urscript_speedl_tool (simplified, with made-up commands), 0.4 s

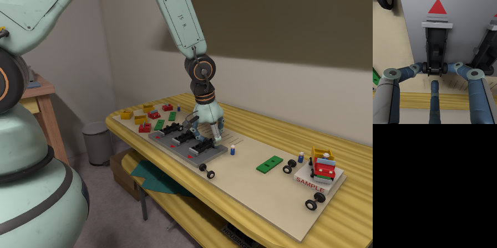R 82 338 628, 19 97 16, -25 -11 96, 46, tips 0 -34 147, 28 18 147, -21 12 145. Base. Camera 384, -1 41 91, 100 2 0

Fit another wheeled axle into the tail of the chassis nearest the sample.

speedl(in_tool([-0.001, 0.000, -0.003, 0.00, 0.00, 0.00]), a=5)
rq_move(169)
set_thumb([0.000, -0.021, 0.003])
set_index([0.018, 0.023, 0.005])
set_middle([-0.005, 0.002, 0.000])
set_base([0.000, 0.000, 0.000])
